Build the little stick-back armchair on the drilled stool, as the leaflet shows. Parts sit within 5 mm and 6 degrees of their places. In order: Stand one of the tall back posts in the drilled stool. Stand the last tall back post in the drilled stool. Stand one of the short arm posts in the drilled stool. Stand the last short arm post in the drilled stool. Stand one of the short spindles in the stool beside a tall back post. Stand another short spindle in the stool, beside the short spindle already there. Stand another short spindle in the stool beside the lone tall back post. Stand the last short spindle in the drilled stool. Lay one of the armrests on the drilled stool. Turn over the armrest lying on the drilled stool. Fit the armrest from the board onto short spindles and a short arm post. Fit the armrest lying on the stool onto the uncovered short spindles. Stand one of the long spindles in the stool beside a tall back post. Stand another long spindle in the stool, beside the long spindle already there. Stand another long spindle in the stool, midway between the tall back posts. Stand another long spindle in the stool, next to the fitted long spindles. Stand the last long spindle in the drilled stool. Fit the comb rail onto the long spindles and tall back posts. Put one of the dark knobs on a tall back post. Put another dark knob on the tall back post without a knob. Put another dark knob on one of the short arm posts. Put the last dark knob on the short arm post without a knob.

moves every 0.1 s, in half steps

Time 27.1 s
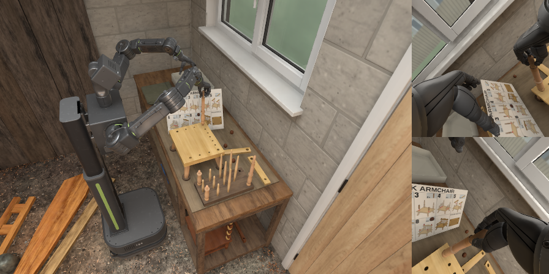C543 R501709570500600500573500569007t512528605i518550606m503547605r490542603l476544592e467660479 L476688601500600500408500460080t513510603i518411604m503410605r489410602l476412586e382659610

R497514491
R498522487
R498522487t500504499i499496499
R497516489t500501500i500499500
Rt500499500i500501500m500501500r500501500l500501500
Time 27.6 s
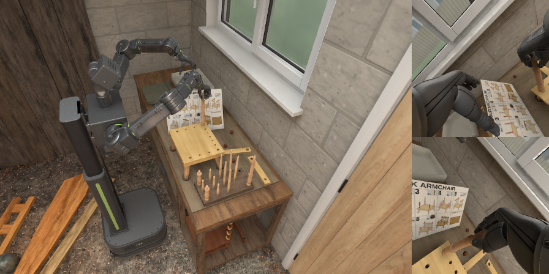C543 R501713568500600500573500569008t512528605i518550606m503547605r490542603l476544592e468660478 L476688601500600500408500460080t513510603i518411604m503410605r489410602l476412586e382659610

Rt500499500i500501500m500502500r500502500l500502500
Rt500498500i500502500m500503500r500503500l500503500
Rt500498500i500503500m500503500r500503500l500503500
Rt500495500i500505500m500507500r500507500l499507500
Rt501497500r500508499l500511500
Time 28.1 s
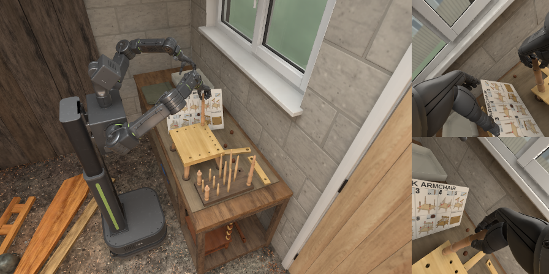C543 R501713568500600500573500569015t512525605i518554606m503551605r490546602l476548592e468660477 L476688601500600500408500460080t513510603i518411604m503410605r489410602l476412586e382659610

Ri500502500m500504500r500509500l501507500
Rl501505500
hold
hold
R499496497t500499500m500501500r500502500l500502500
R499478497t500497500i500503500m500503500r500504500l500504500e494494504
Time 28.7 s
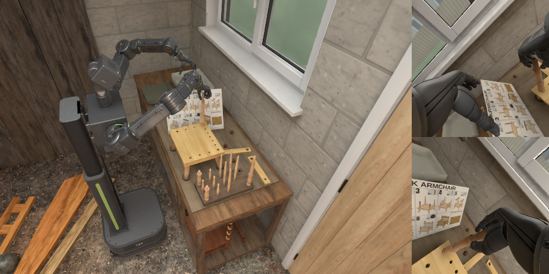C543 R501713568500600500573500569020t513523605i518556606m503555605r490556602l477557592e468660477 L476688601500600500408500460080t513510603i518411604m503410605r489410602l476412586e382659610

R499458497i500503500e491488503
R500436494i500502500e487482500
R507428485500502500500i500501500
R522440465500504500500i500500499
R539466443500506500500
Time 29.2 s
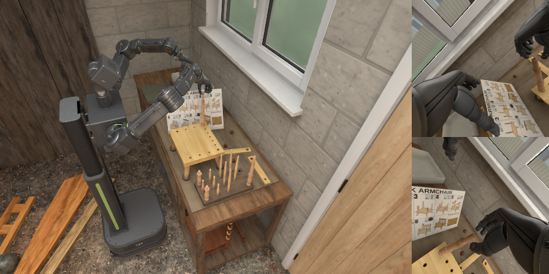C543 R502702566500600500573500568025t513520605i518558606m503558605r489559602l477560592e466657476 L476688601500600500408500460080t513510603i518411604m503410605r489410602l476412586e382659610

R555496419500508500500
R566518404500510500500e527506429
R574532393500510500500e529510423
R575538392500510500500e526514424
R575540392500510500500e526520426
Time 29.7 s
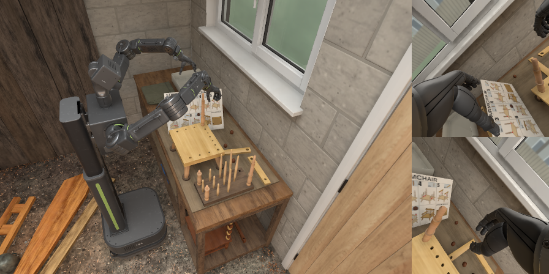C543 R516705547500600500577500563025t513520605i518558605m503558605r489559602l477560592e471657461 L476688601500600500408500460080t513510603i518411604m503410605r489410602l476412586e382659610

R574540393500512500500
R576538392500512500500
R576538392498512499500
R576538392498510499500e514532442
R574538393498510499500e513532447
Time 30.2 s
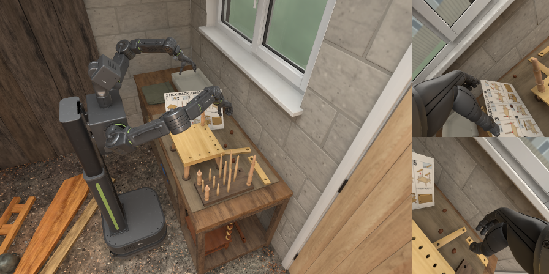C543 R532713525500600500582500557025t513520605i518558605m503558605r489559602l477560592e475663446 L476688600500600500408500460080t513510603i518411604m503410605r489410602l476412586e382659610

R574538393500510500500e511534451
R574538393500512500500e511538453
R575540392500512500500e511540459
R574538393500512500500e511542466
R576538394501512498500e511542472
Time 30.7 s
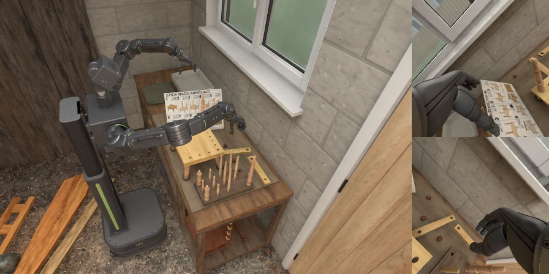C543 R549722502499600500587500550025t513520605i518558605m503558605r489559602l477560592e477671435 L476688600500600500408500460080t513510603i518411604m503410605r489410602l476412586e382660610

R576538394499510497500
R574538393499510497500
R573538395498510499500
R570538399500512500500
R565540407500510500500
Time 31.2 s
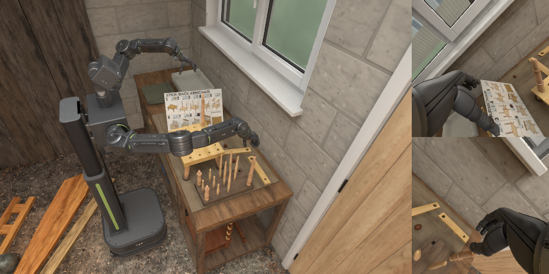C543 R565730480499600500590501543026t513520605i518558605m503558605r489559602l477560592e480681432 L476688600500600500408500460080t513510603i518411604m503410605r489410602l476412586e382659610

R547546431501508498500
R528554459
R511556480
R502552492e505522512
R496534499e504514508
